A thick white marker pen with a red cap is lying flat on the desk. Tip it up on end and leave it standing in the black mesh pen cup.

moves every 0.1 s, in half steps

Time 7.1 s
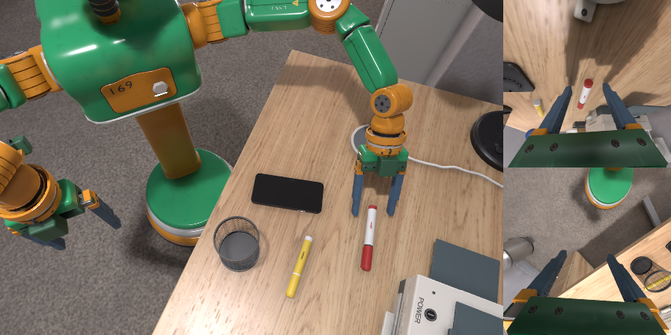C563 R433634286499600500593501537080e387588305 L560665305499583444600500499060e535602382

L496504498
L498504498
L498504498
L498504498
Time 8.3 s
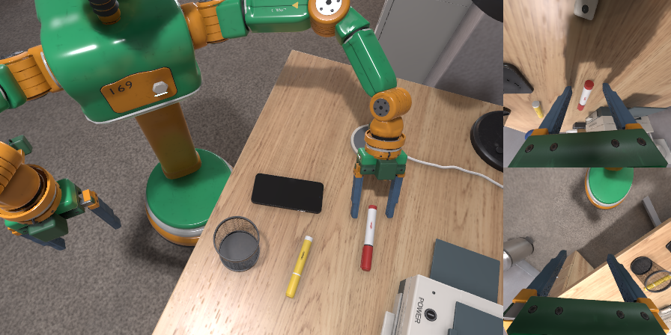C563 R433634286499600500593501537080e387588305 L560667305499583444600500499060e535602380

L498500500500500500460
L498500500500500500460
L498498502500500500460
L498498502500500500466
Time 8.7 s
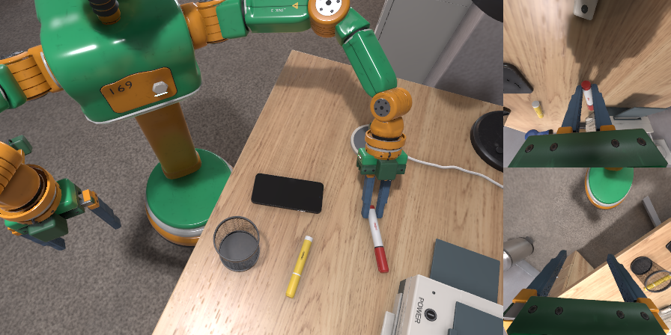C563 R433634286499600500593501537080e387588305 L560667305499583444600501499016e535602380

hold
hold
L496492500
L496478500
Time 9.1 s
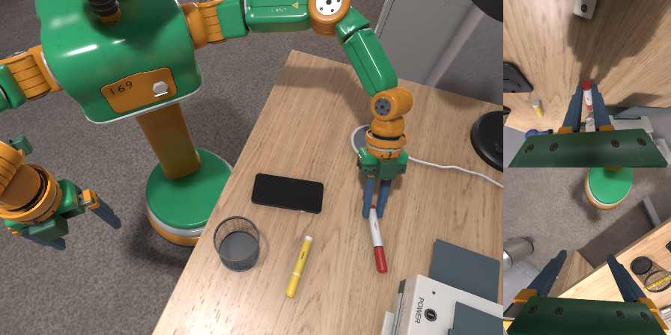C563 R433634286499600500593501537080e387588305 L560666305499583444600501499016e535602380

L496460500500502496500
L498446500497510492500
L498440500497516490500
L498440500497518486500
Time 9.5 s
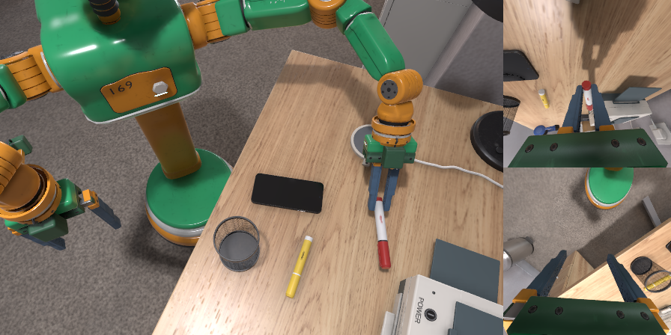C563 R433634286499600500593501537080e387588305 L560654305499582443599494490016e535599382

L498444500497518484500
L498454500497516486500
L498468500499512490500
L498484500500506496500
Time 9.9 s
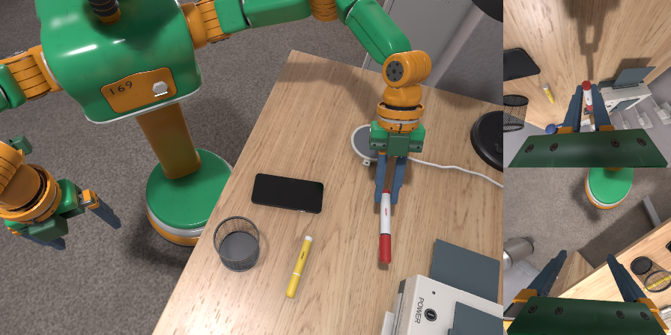C563 R433634286499600500593501537080e387588305 L560645305500581442597485480016e534596384

hold
hold
L490482499497514488500
L480464496496530476500
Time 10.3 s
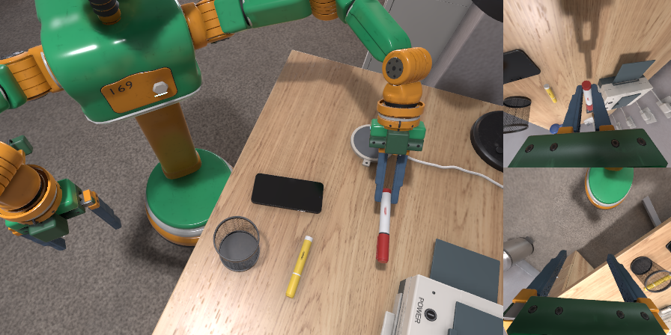C563 R433634286499600500593501537080e387588305 L559643304500580440594479473016e534595385

L469452493495540468500
L461448490495546462500
L455448486494550458500
L451452486492550457500
